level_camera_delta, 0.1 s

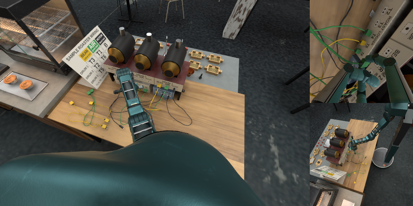R -123 706 512, 21 80 57, 28 -61 74, 31, tips 0 29 106, 18 10 150, -18 10 151. Base. Head 19 60. Camera 852, 0 87 50, 100 0 0

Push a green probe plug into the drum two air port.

R508493513499498500485t500500500i484491491m516491491 B500500500
